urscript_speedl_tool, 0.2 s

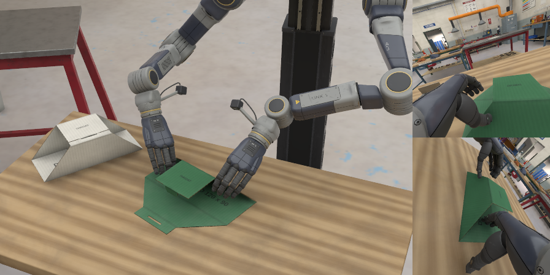R -141 1054 1425, -2 100 1, 38 2 -93, 96, tips 15 -12 123, 21 106 124, 4 107 125, -13 107 122, -28 104 102. L 17 1003 1258, -49 86 -11, 33 30 90, 57, tips 14 -10 125, 21 -81 125, 4 -82 125, -12 -82 122, -28 -84 110. Base. Camera 1071, -1 56 83, 100 2 0

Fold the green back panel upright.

speedl(in_tool([-0.001, 0.001, 0.001, 0.00, 0.00, 0.00]), a=5) # right
rq_move(0) # right
set_thumb([0.000, 0.000, 0.000]) # right
set_index([0.000, 0.000, 0.000]) # right
set_middle([0.000, 0.000, 0.000]) # right
set_ring([0.000, 0.000, 0.000]) # right
set_little([0.000, 0.000, 0.000]) # right
speedl(in_tool([-0.006, -0.019, 0.037, -0.05, 0.00, -0.04]), a=5) # left
rq_move(149) # left
set_thumb([0.000, -0.005, 0.000]) # left
set_index([0.000, 0.000, 0.000]) # left
set_middle([0.000, 0.000, 0.000]) # left
set_ring([0.000, 0.000, 0.000]) # left
set_little([0.000, 0.000, 0.000]) # left
set_base([0.000, 0.000, 0.00])
